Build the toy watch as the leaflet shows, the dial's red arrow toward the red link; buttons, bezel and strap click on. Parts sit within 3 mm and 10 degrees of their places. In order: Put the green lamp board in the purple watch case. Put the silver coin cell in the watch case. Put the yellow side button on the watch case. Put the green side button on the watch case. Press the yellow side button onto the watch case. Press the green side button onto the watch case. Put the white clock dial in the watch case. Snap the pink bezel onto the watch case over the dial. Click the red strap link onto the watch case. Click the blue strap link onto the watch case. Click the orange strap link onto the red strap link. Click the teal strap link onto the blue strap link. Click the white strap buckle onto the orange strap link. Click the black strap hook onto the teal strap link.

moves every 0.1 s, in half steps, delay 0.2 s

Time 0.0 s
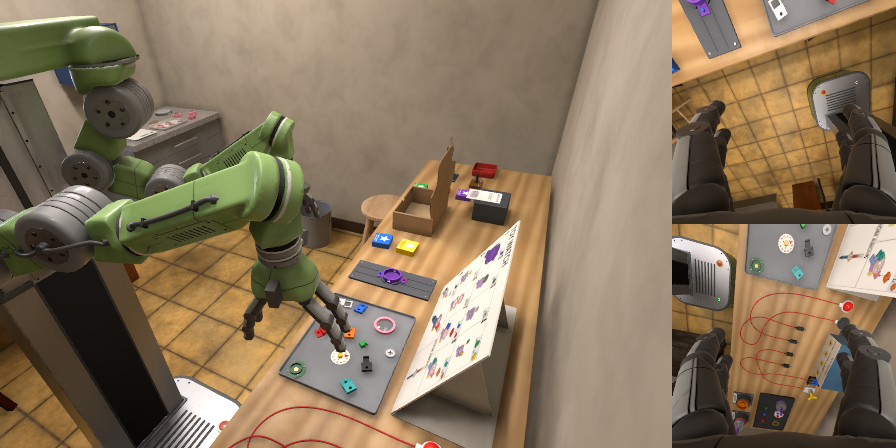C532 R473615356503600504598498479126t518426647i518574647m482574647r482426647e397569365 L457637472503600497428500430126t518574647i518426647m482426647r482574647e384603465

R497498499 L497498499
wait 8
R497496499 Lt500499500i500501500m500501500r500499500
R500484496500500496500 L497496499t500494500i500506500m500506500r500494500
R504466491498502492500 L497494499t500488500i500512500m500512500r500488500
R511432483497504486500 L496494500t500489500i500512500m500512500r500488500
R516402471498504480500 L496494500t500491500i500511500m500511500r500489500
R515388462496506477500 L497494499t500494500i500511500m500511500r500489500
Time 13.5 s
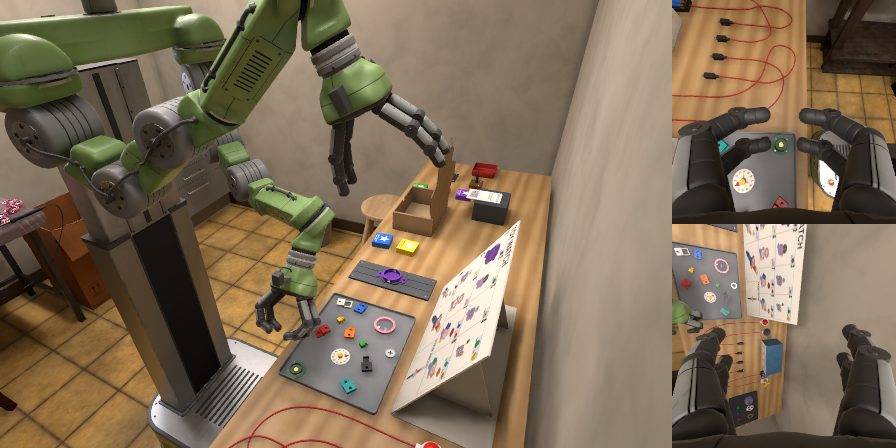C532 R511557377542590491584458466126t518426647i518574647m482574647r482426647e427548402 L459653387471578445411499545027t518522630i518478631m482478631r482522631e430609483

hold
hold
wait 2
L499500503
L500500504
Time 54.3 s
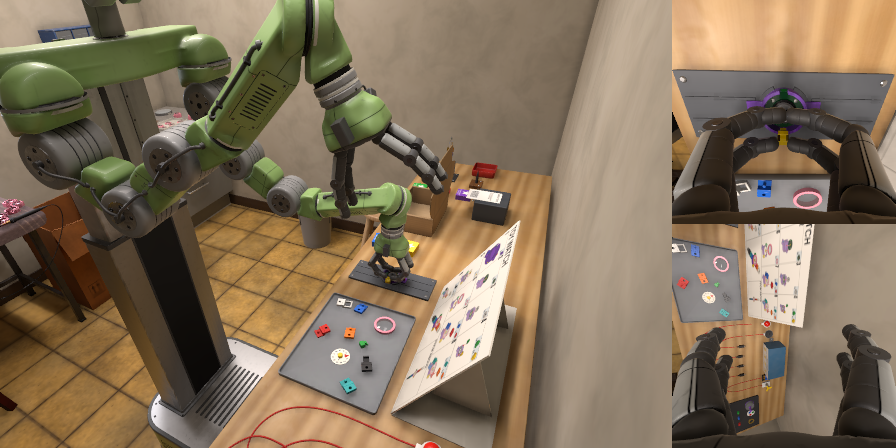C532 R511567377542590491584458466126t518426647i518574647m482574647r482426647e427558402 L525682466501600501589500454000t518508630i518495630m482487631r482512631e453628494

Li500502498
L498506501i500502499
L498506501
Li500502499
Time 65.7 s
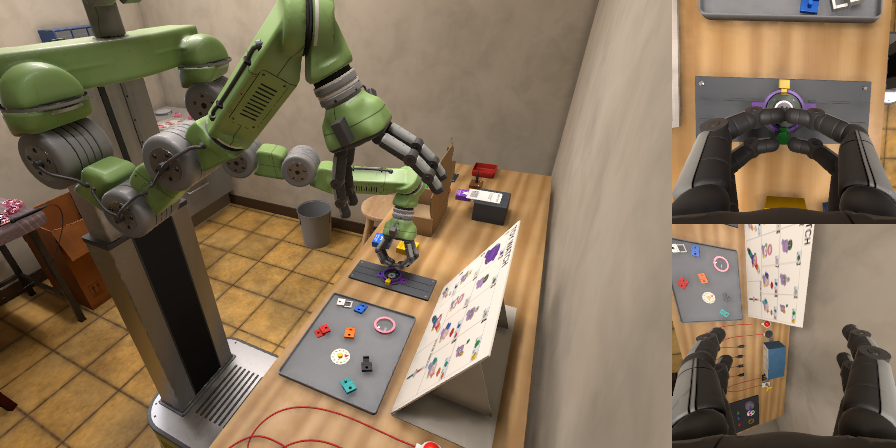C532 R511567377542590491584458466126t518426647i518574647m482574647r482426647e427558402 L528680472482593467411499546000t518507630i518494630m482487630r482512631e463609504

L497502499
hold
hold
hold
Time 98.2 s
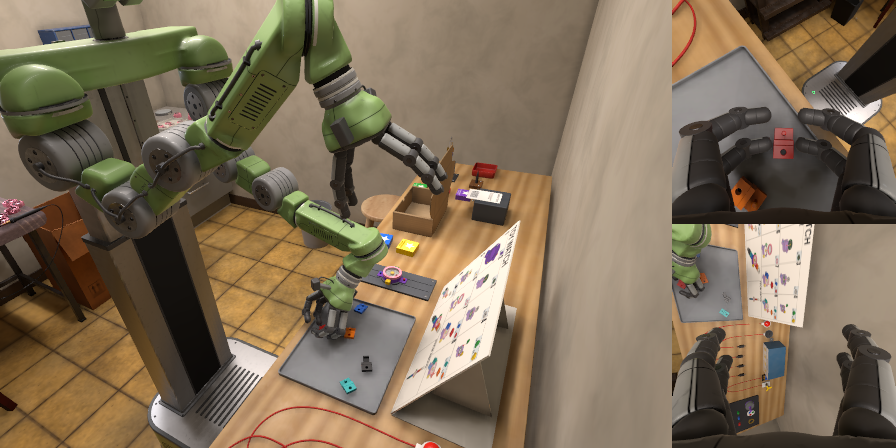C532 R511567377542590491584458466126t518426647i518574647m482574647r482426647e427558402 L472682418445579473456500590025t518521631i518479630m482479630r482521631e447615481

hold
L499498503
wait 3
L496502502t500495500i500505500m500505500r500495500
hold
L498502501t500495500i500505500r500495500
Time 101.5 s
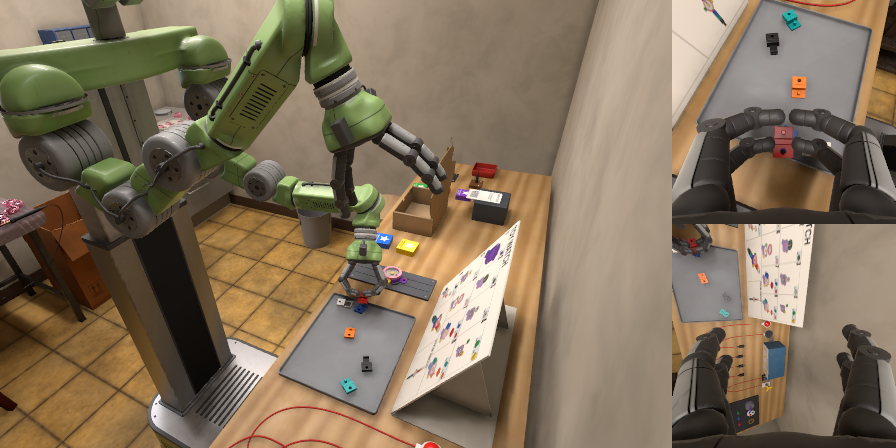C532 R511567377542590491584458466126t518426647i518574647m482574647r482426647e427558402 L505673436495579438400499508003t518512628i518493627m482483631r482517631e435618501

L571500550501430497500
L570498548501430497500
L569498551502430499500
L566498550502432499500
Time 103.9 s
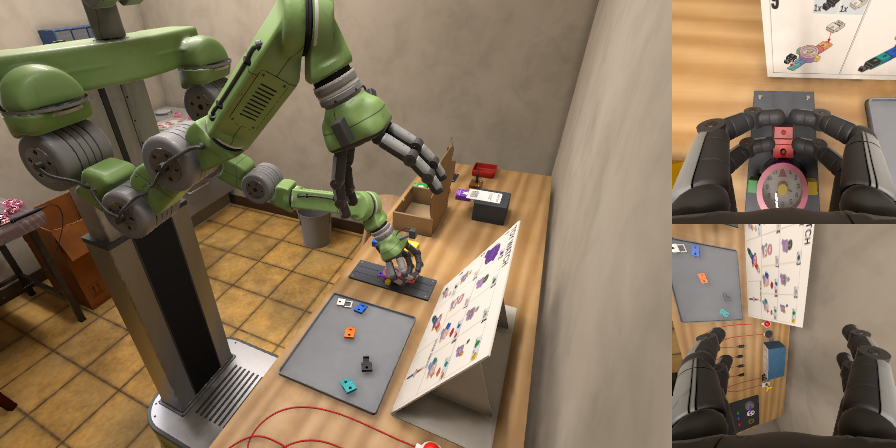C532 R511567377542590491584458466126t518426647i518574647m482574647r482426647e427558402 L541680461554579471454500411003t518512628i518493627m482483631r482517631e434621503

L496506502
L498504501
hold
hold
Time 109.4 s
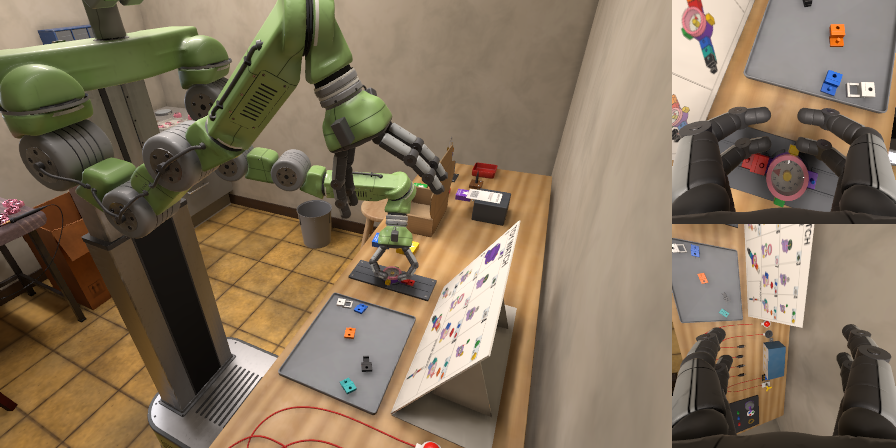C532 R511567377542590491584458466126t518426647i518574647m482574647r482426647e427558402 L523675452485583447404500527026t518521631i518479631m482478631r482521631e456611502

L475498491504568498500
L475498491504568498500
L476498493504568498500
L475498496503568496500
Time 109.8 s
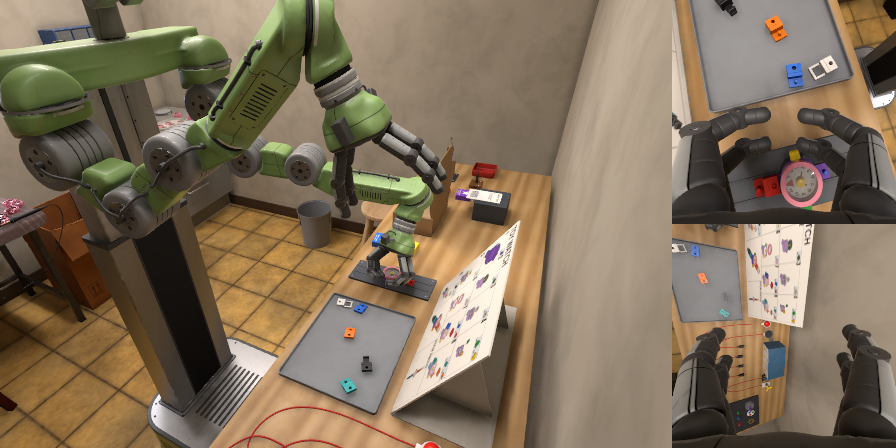C532 R511567377542590491584458466126t518426647i518574647m482574647r482426647e427558402 L518675450462585463431500572026t518521631i518479631m482478631r482521631e467604495

L477498496502568495500
L477498496502568495500
L477498496502568495500
L477498496502568495500
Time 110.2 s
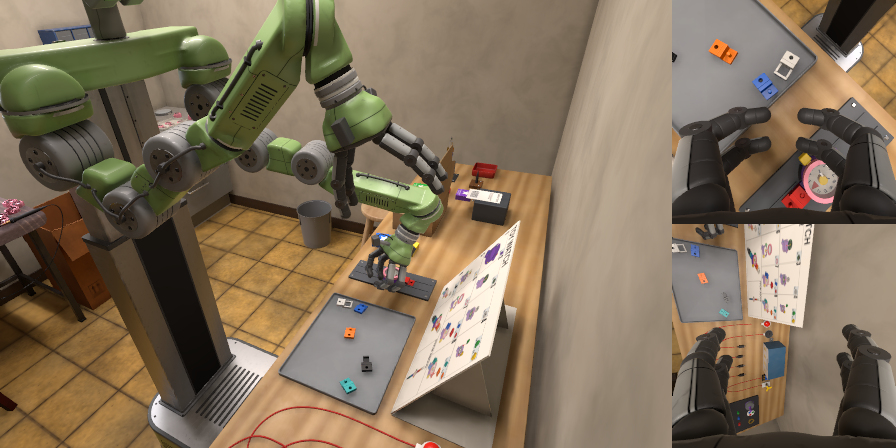C532 R511567377542590491584458466126t518426647i518574647m482574647r482426647e427558402 L513675450451587487475501597026t518521631i518479631m482478631r482521631e473600487

L480498497500568496500
L482498496500566496500
L482498496500566496500
L483498498498568496500
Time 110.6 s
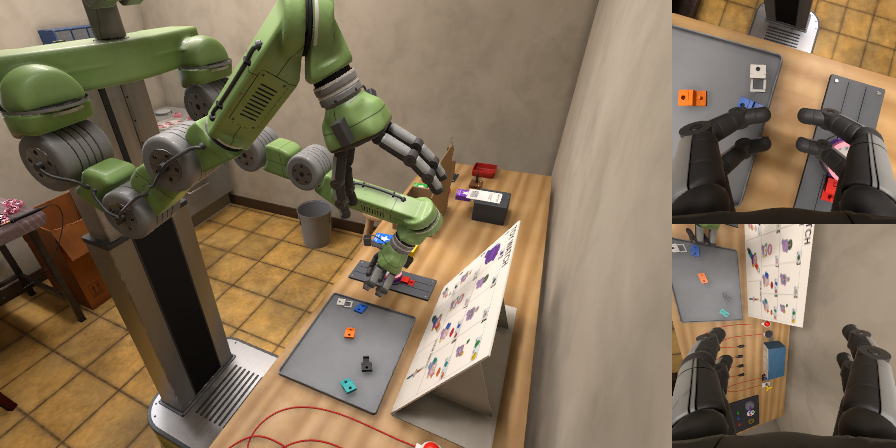C532 R511567377542590491584458466126t518426647i518574647m482574647r482426647e427558402 L509675450454588512527500596026t518521631i518479631m482478631r482521631e472599478

L483498498498568496500
L485498497498568496500
L486498496498568496500e461528487
L488498495497568499500
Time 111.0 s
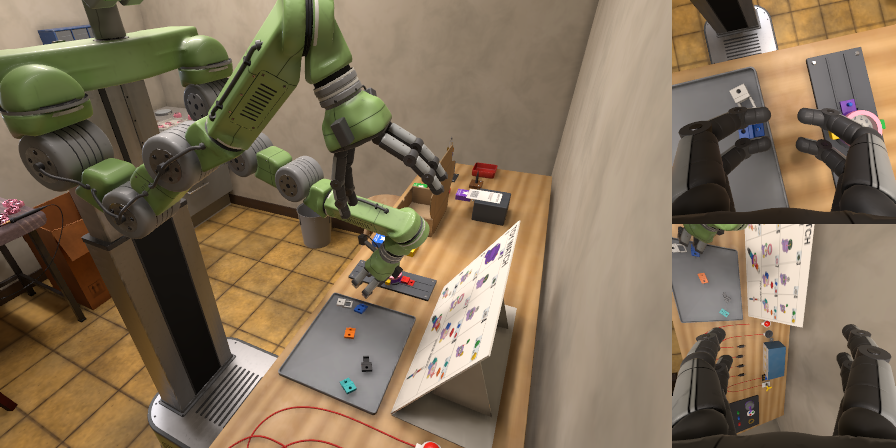C532 R511567377542590491584458466126t518426647i518574647m482574647r482426647e427558402 L507675449469590531571500571026t518521631i518479631m482478631r482521631e465605473

L489500492497568499500
L489502492496568497500
L490500490496568497500
L490500490496568500500
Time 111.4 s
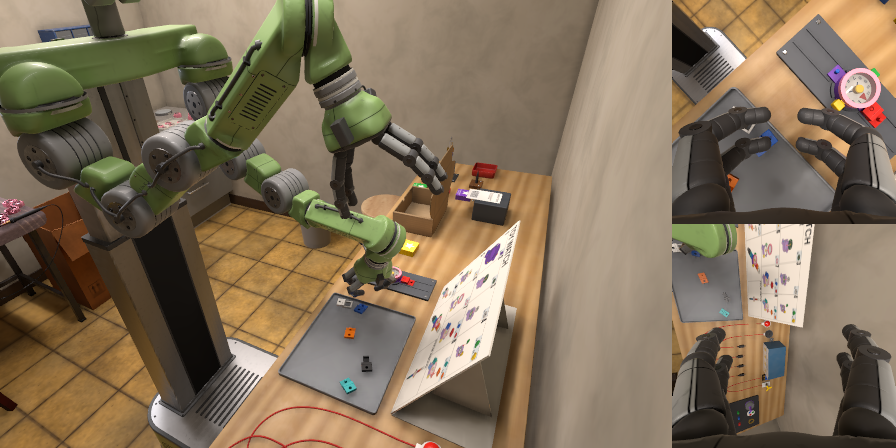C532 R511567377542590491584458466126t518426647i518574647m482574647r482426647e427558402 L506676448489591540597500526026t518521631i518479631m482478631r482521631e455613472

L491504489496568502500
L491508489496566502500
L491514489498562501500
L492516490498546501500
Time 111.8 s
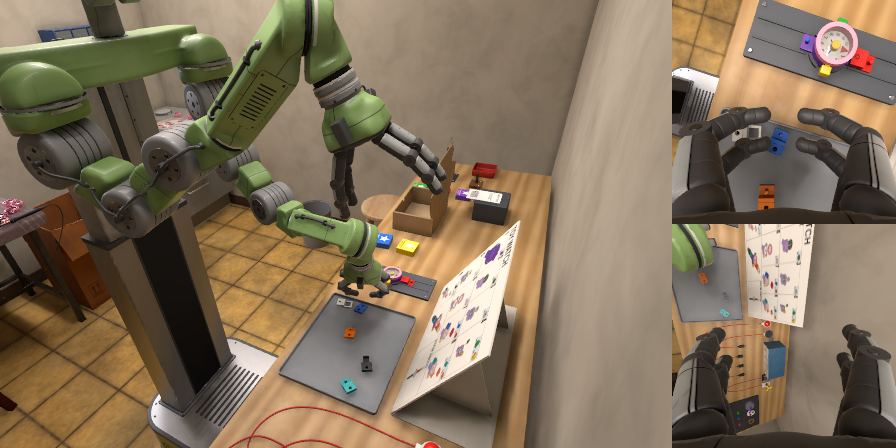C532 R511567377542590491584458466126t518426647i518574647m482574647r482426647e427558402 L505676445509592538597500475026t518521631i518479631m482478631r482521631e445623475

L497516495498526501500
L499512498497512499500
L497506499
L496502502500500500500
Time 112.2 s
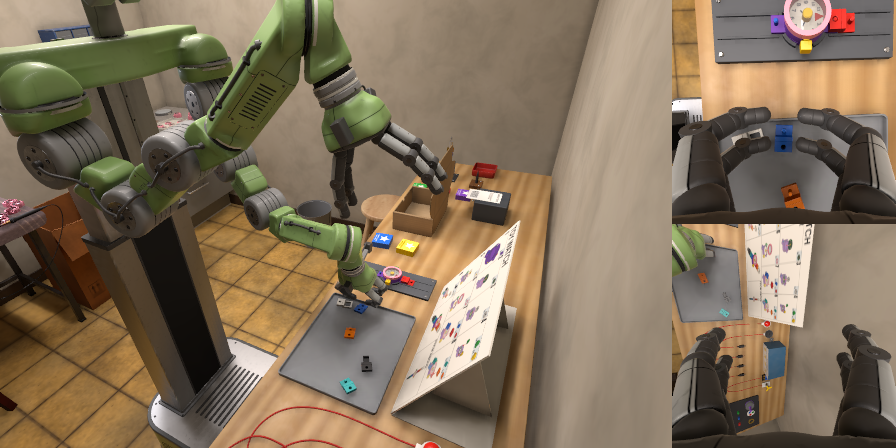C532 R511567377542590491584458466126t518426647i518574647m482574647r482426647e427558402 L504680443519593532586500448026t518521631i518479631m482478631r482521631e439629478

hold
L498498501
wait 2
L498504501
L497510499
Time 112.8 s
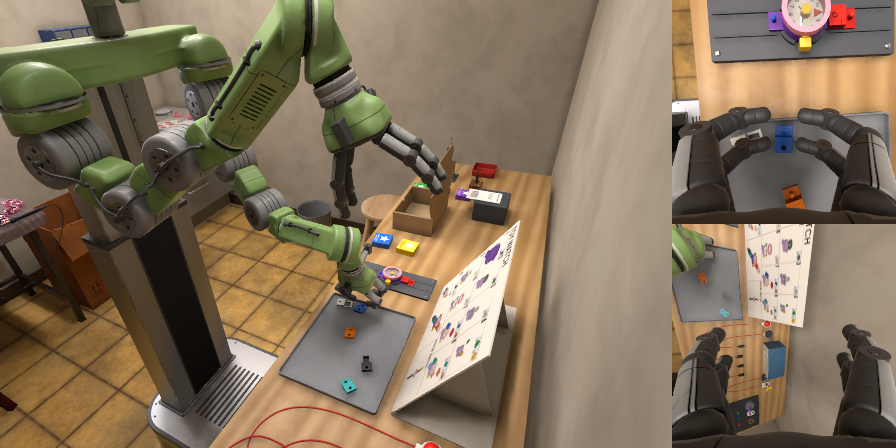C532 R511567377542590491584458466126t518426647i518574647m482574647r482426647e427558402 L504680443519593532585500448026t518521631i518479631m482478631r482521631e439630479

L498510501
L498508501
L498508501
L496506502
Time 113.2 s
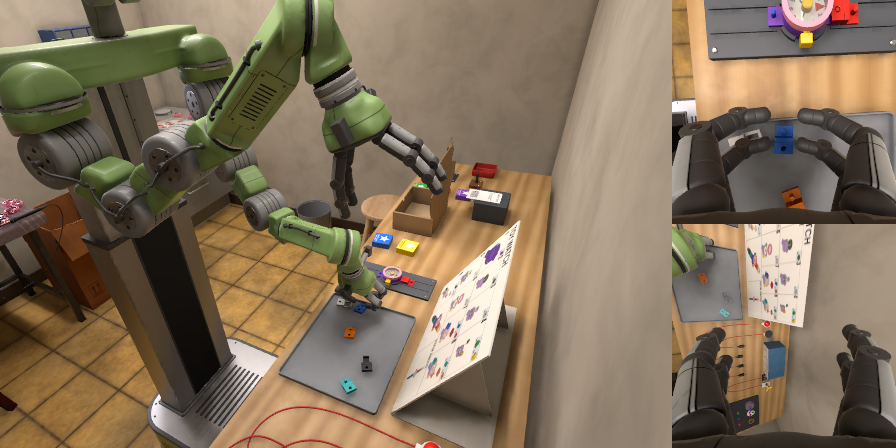C532 R511567377542590491584458466126t518426647i518574647m482574647r482426647e427558402 L504682443519593532585500448026t518521631i518479631m482478631r482521631e439630479

hold
L498500501
hold
hold
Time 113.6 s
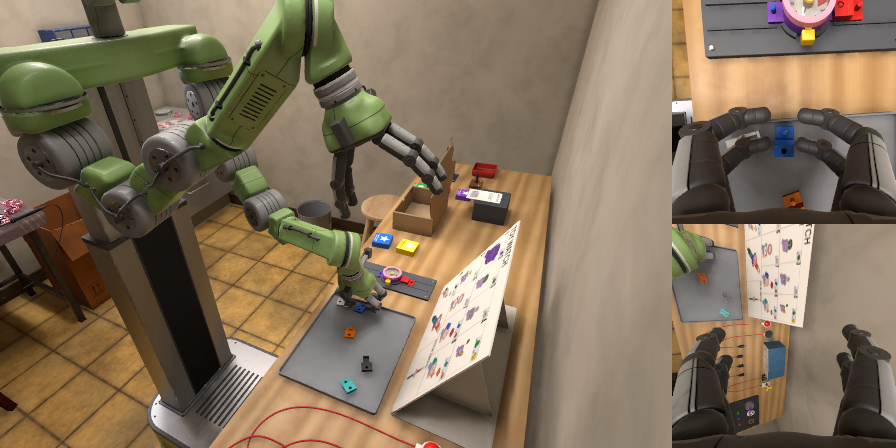C532 R511567377542590491584458466126t518426647i518574647m482574647r482426647e427558402 L504684443519593532585500448026t518521631i518479631m482478631r482521631e438630479

L498500501t500499500i500503500m500503500r500497500
L498502501t500497500i500505500m500505500r500495500
Lt500496500i500505500m500505500r500495500
Lt500496500i500505500m500505500r500495500
Lt500497500i500505500m500501500r500499500
Lt500497500
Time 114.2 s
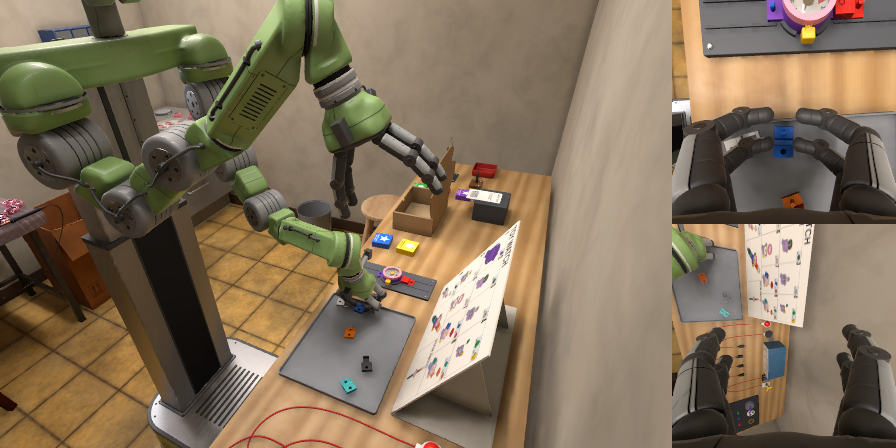C532 R511567377542590491584458466126t518426647i518574647m482574647r482426647e427558402 L504684443519593532585500448019t518518631i518483631m482482631r482518631e438630479

Lt500497500
Lt500501499i500502499m500504498r500496498
Lt500500498i500504497m500507497r500493497
hold
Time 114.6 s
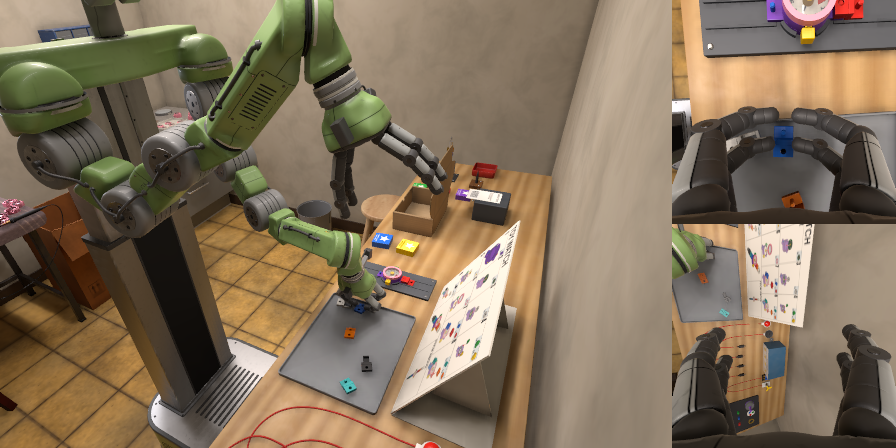C532 R511567377542590491584458466126t518426647i518574647m482574647r482426647e427558402 L504684443519593532585500448010t518514631i518488631m482483631r482517631e439630479

L498496501t500498499i500503498r500492497
L498488501i500503499m500508496r500492496
L498480501t500498499i500503499m500509495r500491495
L500472504500494500500m500510495r500490495
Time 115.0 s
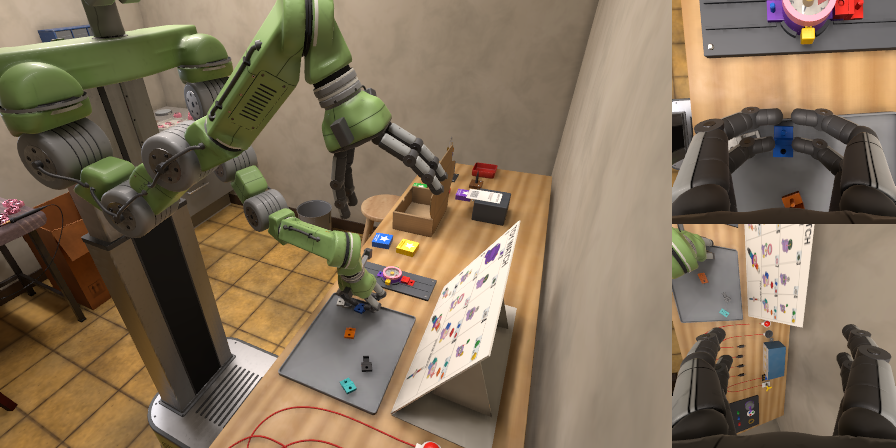C532 R511567377542590491584458466126t518426647i518574647m482574647r482426647e427558402 L504684443519593532585500448006t518514629i518491628m482483631r482517631e438630479

L507464508500486500500
L516466516500472500500
L527474528500454500500
L531484535500442500500
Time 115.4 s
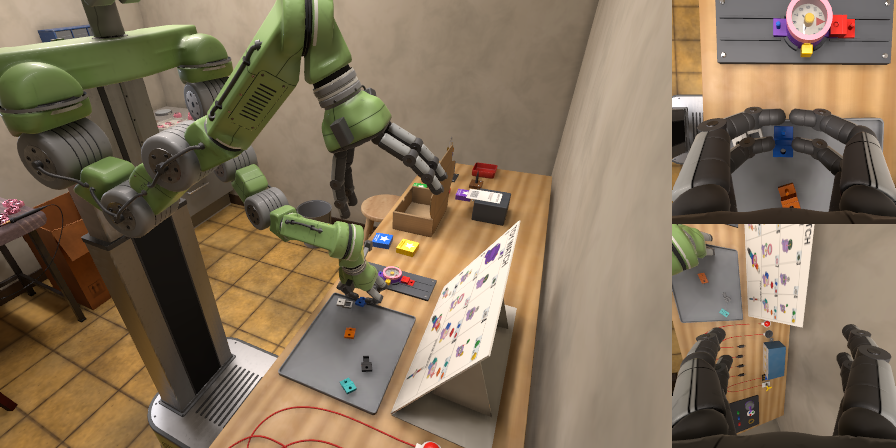C532 R511567377542590491584458466126t518426647i518574647m482574647r482426647e427558402 L505678444517593533589500454002t518512628i518494627m482483631r482517631e440628478

L529490541500436500500
L524496544500432500500
L519498547500432500500e548470508
L511496549500432500500e541478516
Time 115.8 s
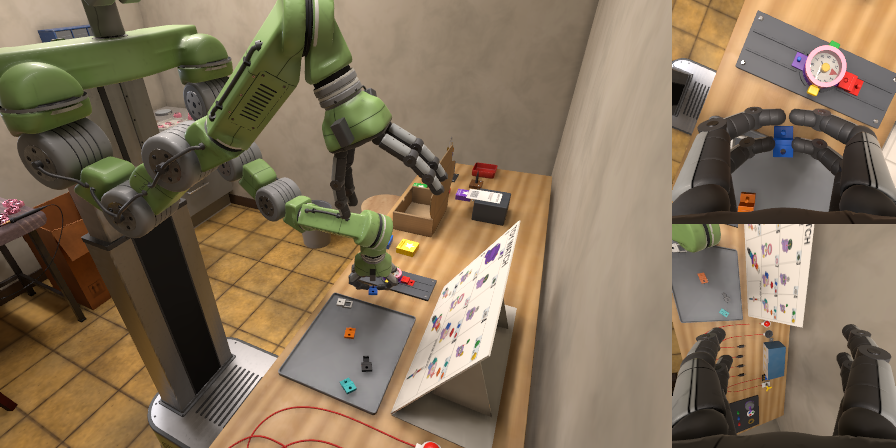C532 R511567377542590491584458466126t518426647i518574647m482574647r482426647e427558402 L512675452501593537600500497002t518512628i518494627m482483631r482517631e449621477

L506496552500432500500
L499498553502432499500
L496498555502432499500
L490498556500434500500
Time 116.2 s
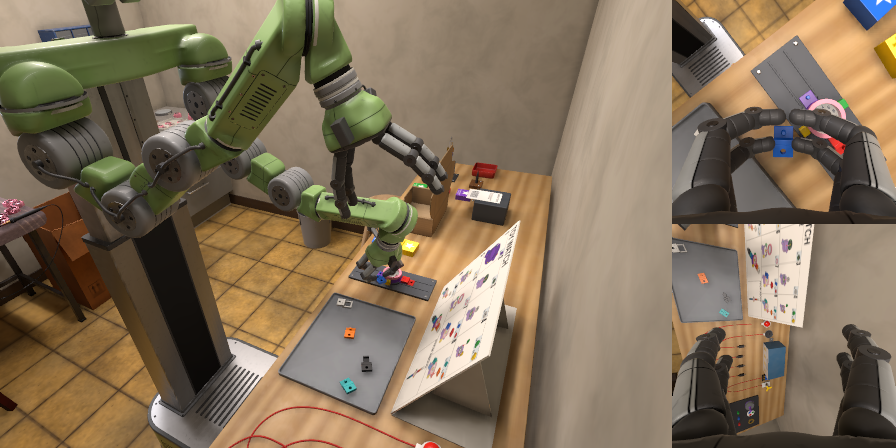C532 R511567377542590491584458466126t518426647i518574647m482574647r482426647e427558402 L514675462482593533588500547002t518512628i518494627m482483631r482517631e457615481

L485498556500436500500
L485504547500448500500
L488516532500466500500
L491522516500482500500
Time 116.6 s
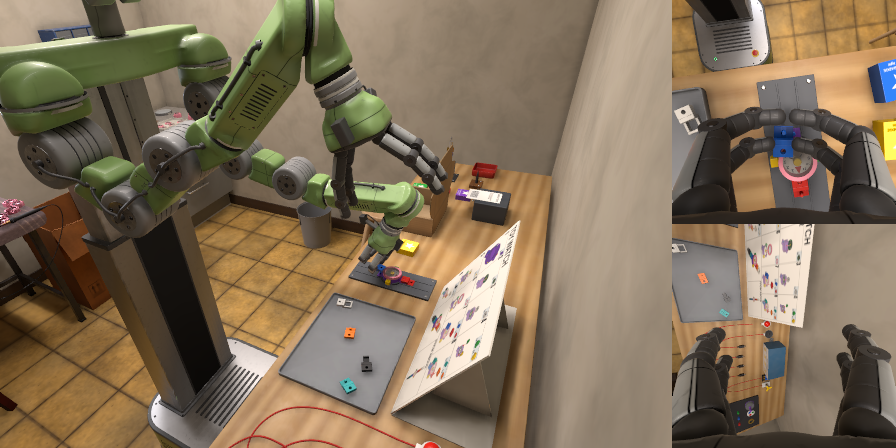C532 R511567377542590491584458466126t518426647i518574647m482574647r482426647e427558402 L512675474469593521556500583002t518512628i518494627m482483631r482517631e459612489

L496522505500492500500
L498514501
hold
hold
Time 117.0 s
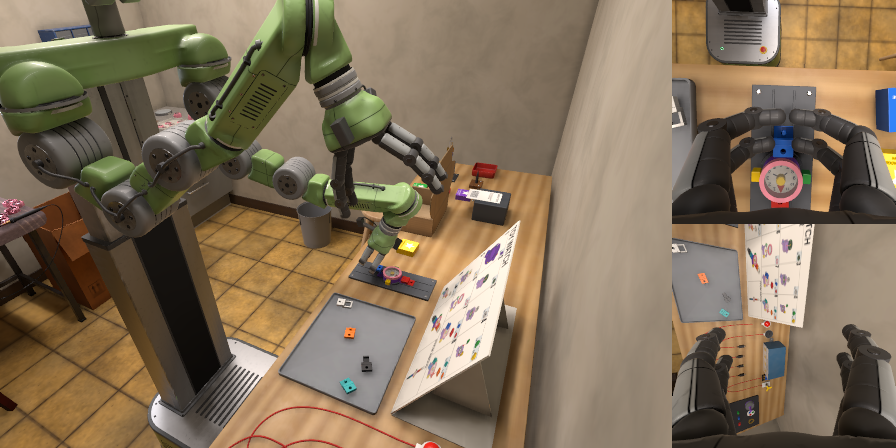C532 R511567377542590491584458466126t518426647i518574647m482574647r482426647e427558402 L510680477466593517545500589002t518512628i518494627m482483631r482517631e459613493

hold
hold
hold
hold
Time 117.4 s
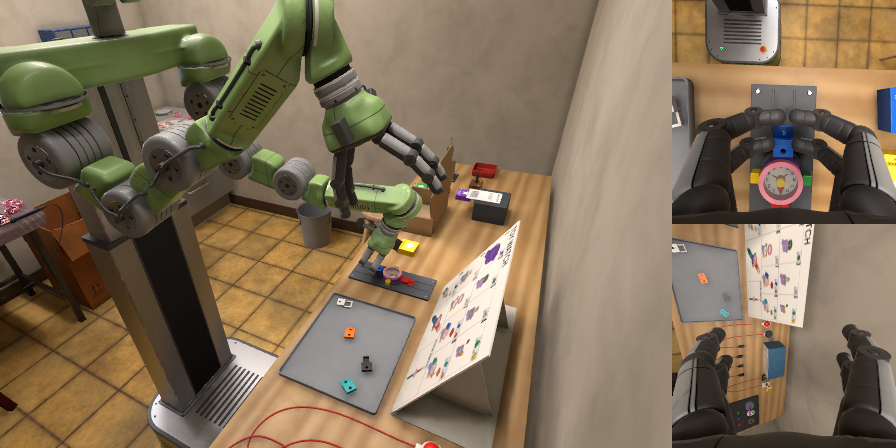C532 R511567377542590491584458466126t518426647i518574647m482574647r482426647e427558402 L510680477467593517545500589002t518512628i518494627m482483631r482517631e459614493

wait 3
L499502498
L501506497500502500500
L499506498
L497504499
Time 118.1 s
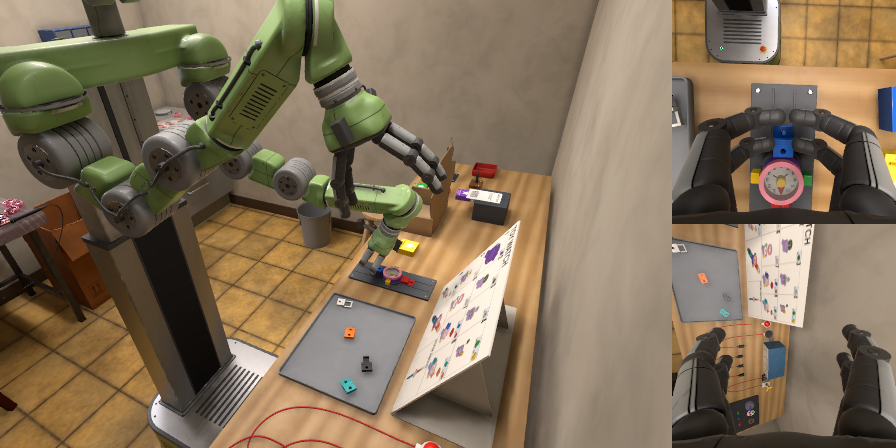C532 R511567377542590491584458466126t518426647i518574647m482574647r482426647e427558402 L511681477467593517545500589002t518512628i518494627m482483631r482517631e459614493

L497506499
L498506501
L498504501
hold
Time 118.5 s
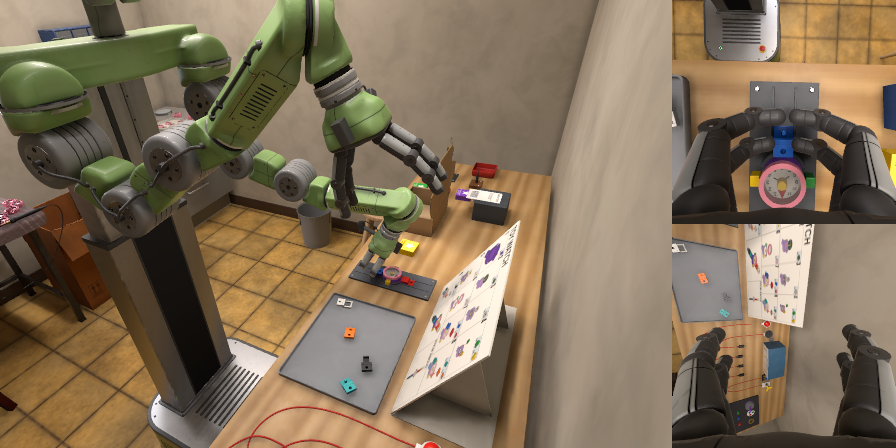C532 R511567377542590491584458466126t518426647i518574647m482574647r482426647e427558402 L511682476467593517546500589002t518512628i518494627m482483631r482517631e459615492

L496500500
L496500500
hold
hold
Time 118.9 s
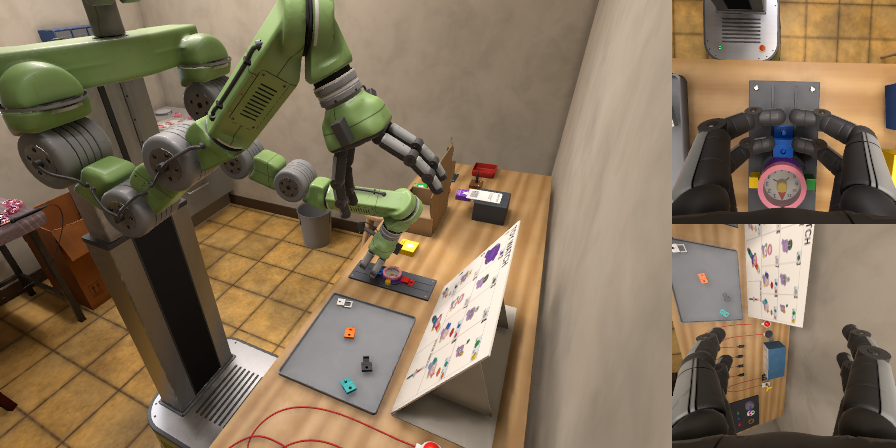C532 R511567377542590491584458466126t518426647i518574647m482574647r482426647e427558402 L511683476467593517546500589002t518512628i518494627m482483631r482517631e459615492

hold
L498498501i500499500m500509496r500491496
L498496501t500503501i500495501m500505497r500496497
Lt500506502i500489503m500500499r500500499
L497494499t500506503i500489504m500498500r500502500
L499492498t500504502m500498500r500502500
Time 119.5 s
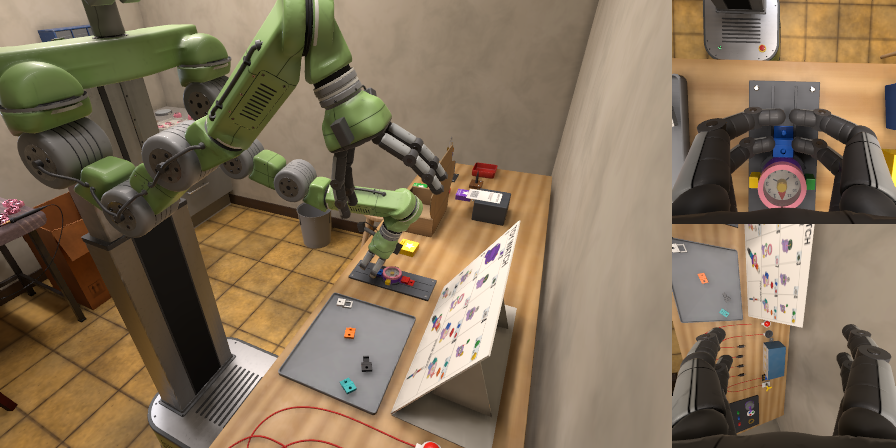C532 R511567377542590491584458466126t518426647i518574647m482574647r482426647e427558402 L511683476467593517546500589004t518513628i518492627m482483631r482517631e459615492

L501490497i500496501m500498500
L502492499
L500494500
hold
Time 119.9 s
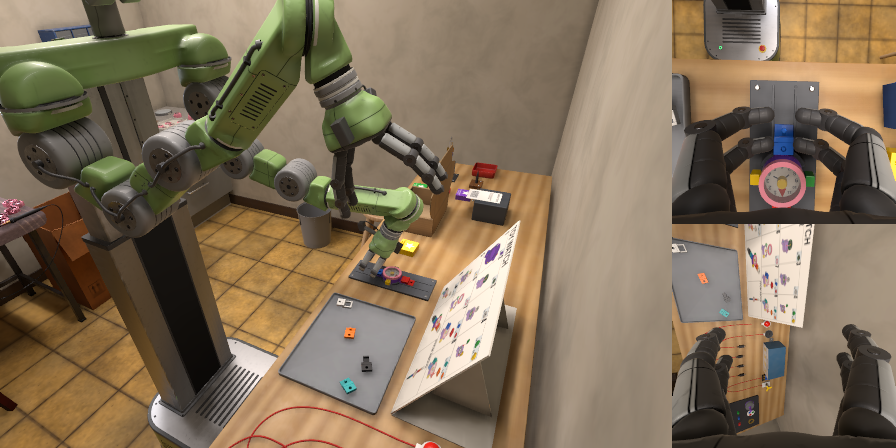C532 R511567377542590491584458466126t518426647i518574647m482574647r482426647e427558402 L511682476467593517546500589020t518519631i518482631m482481631r482519631e460614492

hold
L503498496t500496500i500503500m500503500r500497500
L506498494t500494500i500505500m500505500r500495500
Li500505500m500505500r500495500
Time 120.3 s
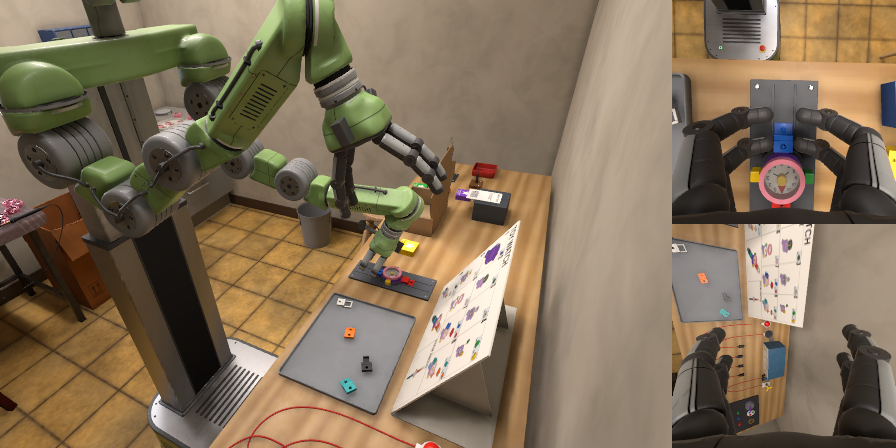C532 R511567377542590491584458466126t518426647i518574647m482574647r482426647e427558402 L512681476467593517546500589021t518519631i518481631m482481631r482519631e460614492

L498502501t500496500i500505500m500505500r500495500
L498504501i500505500m500505500r500495500
L498506501t500497500m500504500
L496512502t500500499i500503499m500503499r500497499
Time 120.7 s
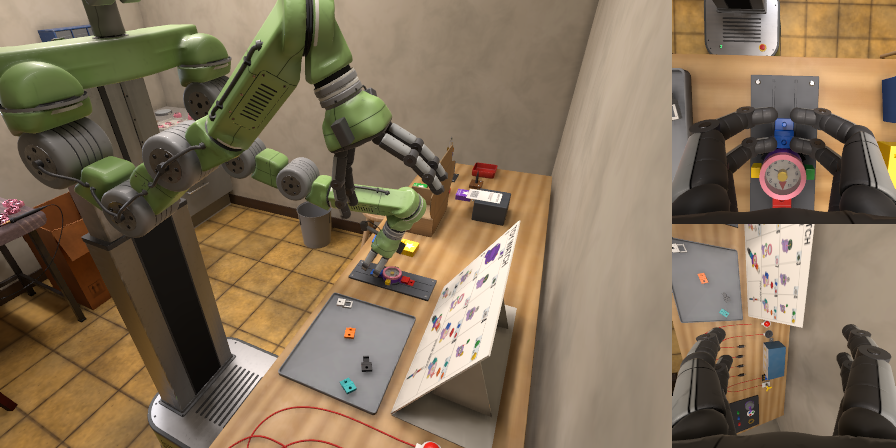C532 R511567377542590491584458466126t518426647i518574647m482574647r482426647e427558402 L513682475467593517546500589010t518513631i518486631m482486631r482514631e461613492

L496522500t500497498i500506497m500506497r500494497
L494530501t500495497i500508495m500507497r500492497
L492536502i500507496r500495499
L492538502m500504501r500496501
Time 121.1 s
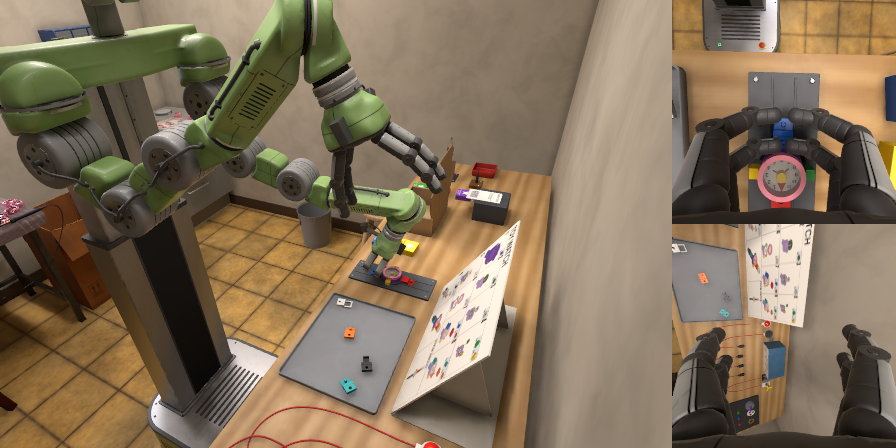C532 R511567377542590491584458466126t518426647i518574647m482574647r482426647e427558402 L513683475468593517546500589003t518511630i518491630m482492627r482508627e462614491

L492540502t500502502i500495503m500497504r500505506
Lm500497506r500505508
Lm500496507r500506509
Lm500496508r500507510
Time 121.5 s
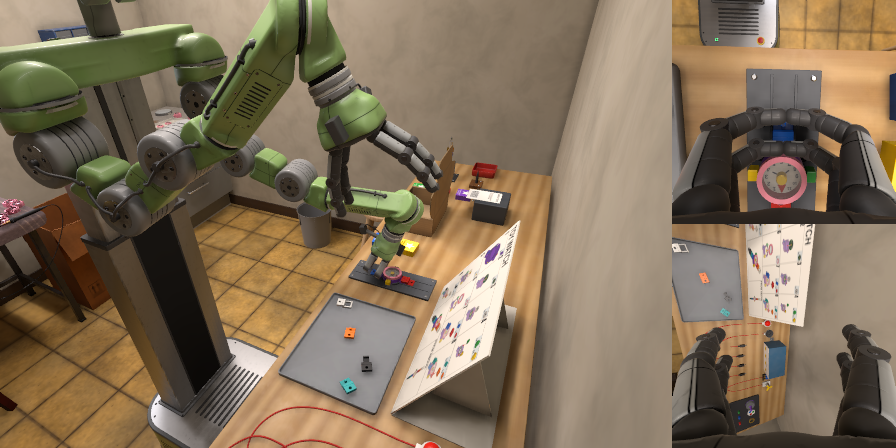C532 R509567377542590491584457466126t518426647i518574647m482574647r482426647e427558402 L514684475470594516546499589000t518508629i518494628m482494624r482506624e462615491

Lm500495509r500508511
L492534502t500504500i500496500m500488513r500513512
L492514502t500510500i500490500m500479513r500521512
L492492502t500511500i500490500m500473513r500527512
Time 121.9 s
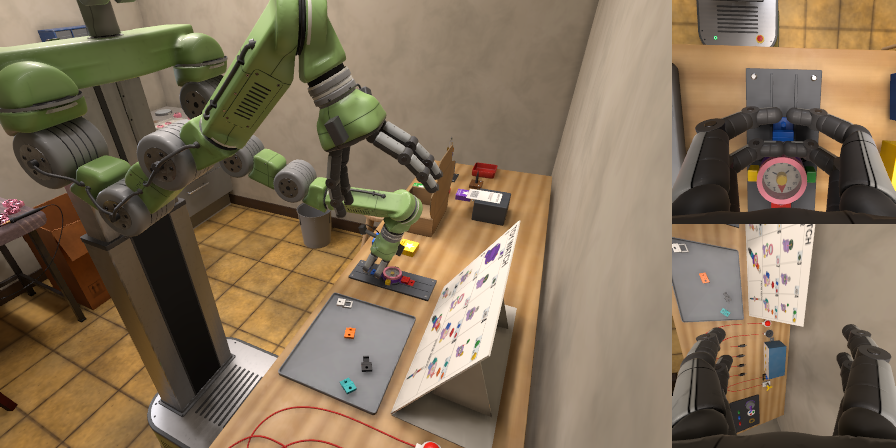C532 R509567377542590491584457466126t518426647i518574647m482574647r482426647e427558402 L514684475471594516546499589003t518510630i518490630m482494624r482506624e461616492

L491482505t500507500i500492500m500471510r500528510
L491476505m500476506r500522506
L493464504m500500497r500499497
L489466501m500511495r500489495
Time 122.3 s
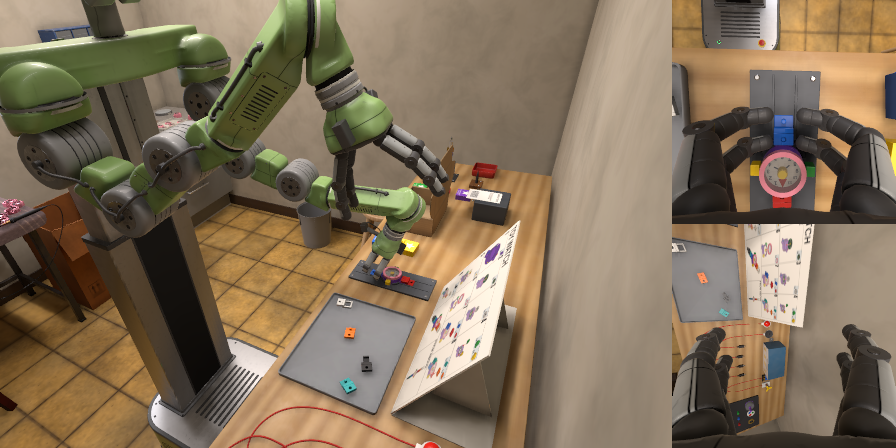C532 R512568376542591491584458466126t518426647i518574647m482574647r482426647e427558402 L513682475468593517546500589024t518520631i518481630m482474636r482527636e461614492

L488478491500508500500m500513495r500488495
L488488475500518500500r500493497
L480496452499534498500
L470498430498548496500r500498499
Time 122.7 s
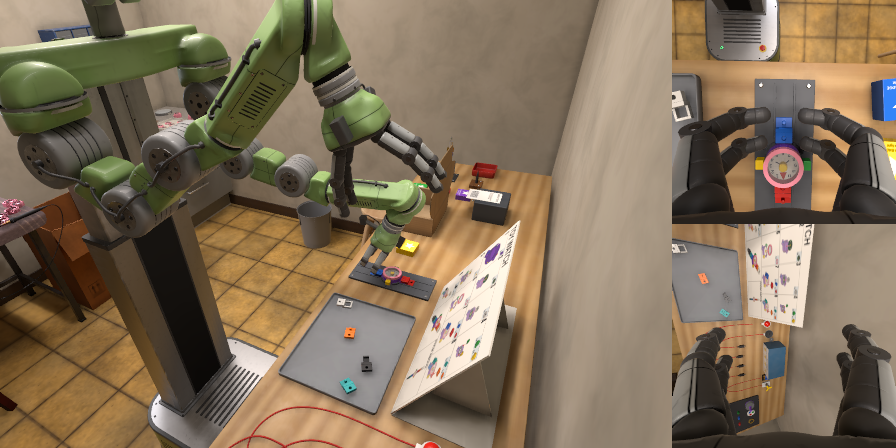C532 R511567377542590491584458466126t518426647i518574647m482574647r482426647e427558402 L512676475468593517548500588026t518521631i518479630m482476632r482525632e460611491

L464500417497556495500
L462498414495560496500
L462498414495560498500
L465498412495560498500
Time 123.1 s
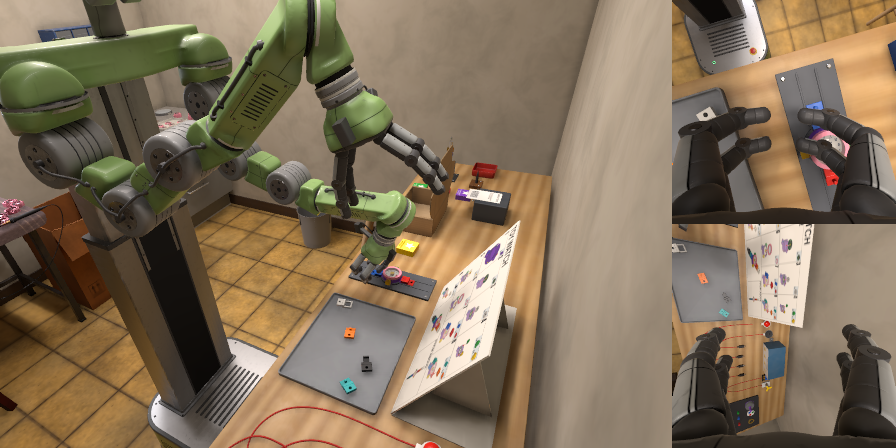C532 R511567377542590491584458466126t518426647i518574647m482574647r482426647e427558402 L507676461477594525574500567026t518521631i518479630m482479631r482521631e454613484

L467502411494560497500
L467506411492560498500
L468510413493558499500
L470514421494554501500
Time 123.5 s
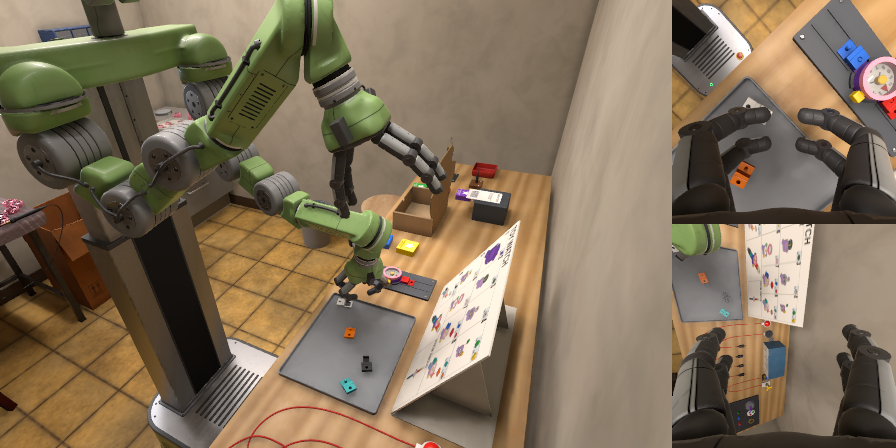C532 R511567377542590491584458466126t518426647i518574647m482574647r482426647e427558402 L500676442492595529596500527026t518521631i518479630m482479631r482521630e448617475

L479516441496540500500
L486516467497524499500
L492510486497512499500
L497504499
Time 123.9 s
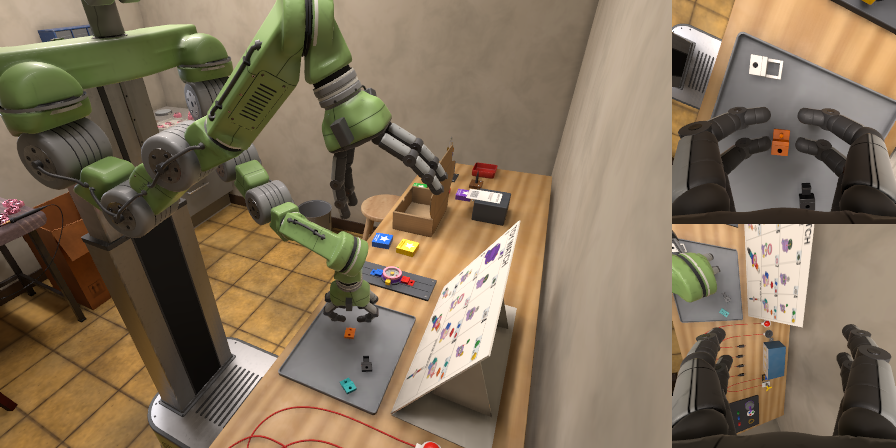C532 R511567377542590491584458466126t518426647i518574647m482574647r482426647e427558402 L495679425503596527599500489026t518521631i518479630m482479631r482521630e444618467

L499502503
L499500503
hold
hold
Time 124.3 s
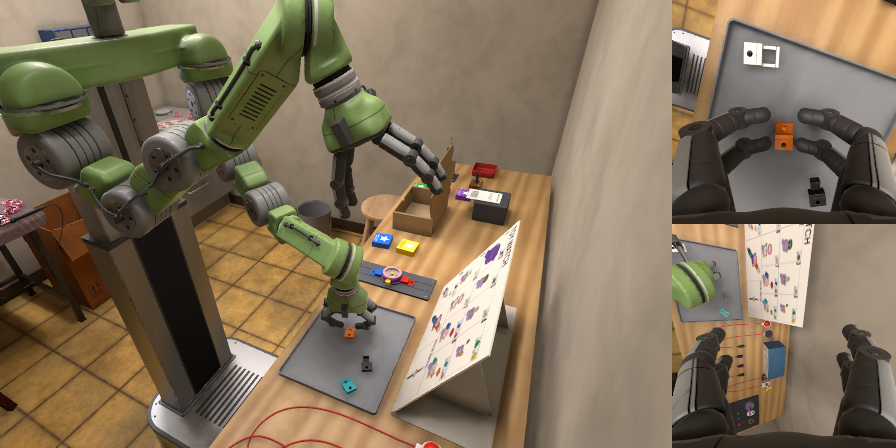C532 R511567377542590491584458466126t518426647i518574647m482574647r482426647e427558402 L494681423504596526599500483026t518521631i518479630m482479631r482521630e443619467

L498504501
L498510501
L498512501
L499510503
L499508503
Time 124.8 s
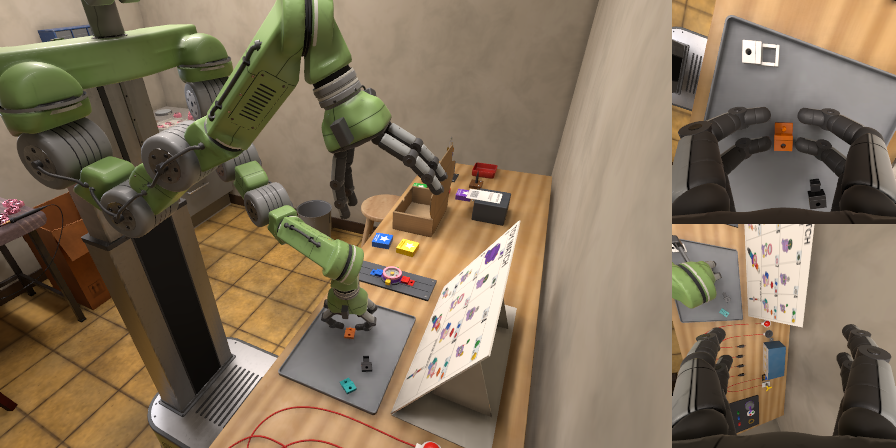C532 R511567377542590491584458466126t518426647i518574647m482574647r482426647e427558402 L494682422504596526599500484026t518521631i518479630m482479631r482521630e443619467

L498506501
hold
hold
hold
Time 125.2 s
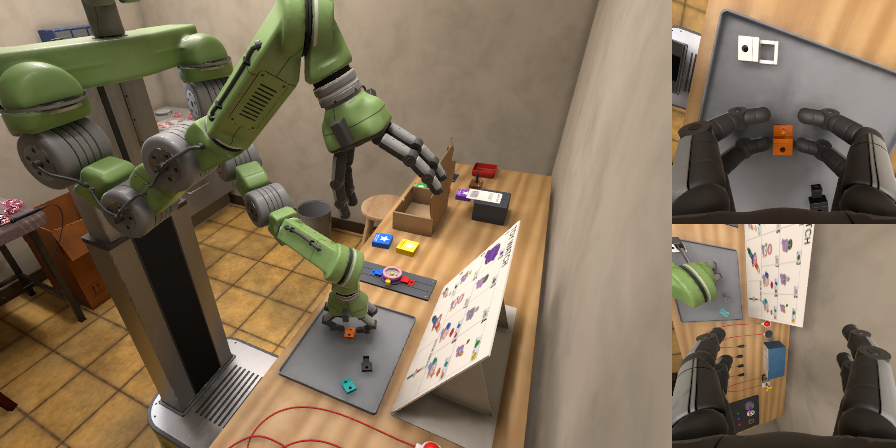C532 R511567377542590491584458466126t518426647i518574647m482574647r482426647e427558402 L495685422504596526599500484026t518521631i518479630m482479631r482521630e443619467

L497500504t500496500i500505500m500506499r500495500
L497502504
Lt500496500i500505500r500495500
Lt500497500i500505500m500502500r500498500
Lt500497500i500504500m500501500r500501500
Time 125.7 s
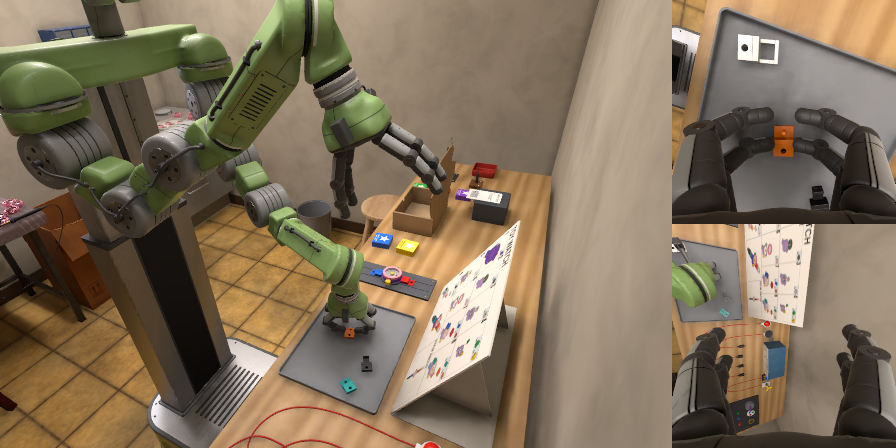C532 R511567377542590491584458466126t518426647i518574647m482574647r482426647e427558402 L494685422504597526599500484019t518517631i518483630m482483631r482518631e443619467

Lt500497500m500500499r500500499
Lt500501499m500502499r500498499
Lt500500499i500503498m500505498r500494498
Lt500499499i500504498m500506498r500493498
Lt500499499r500494498
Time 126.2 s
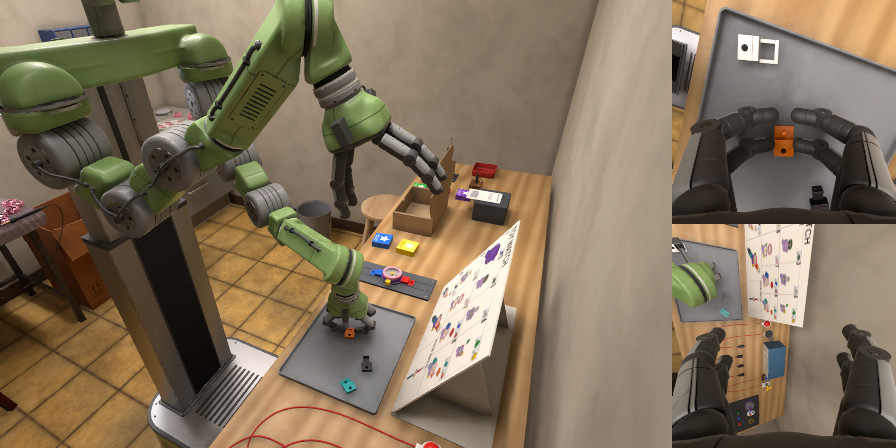C532 R511567377542590491584458466126t518426647i518574647m482574647r482426647e427558402 L494685422504597526599500484011t518514630i518487630m482483630r482518630e443620467

Lt500499499i500502499m500507497r500493497
Lt500499499i500502499
L498498501t500498499i500502498m500508496r500492496
L498494501i500503498m500509496r500491496
L498488501i500502499
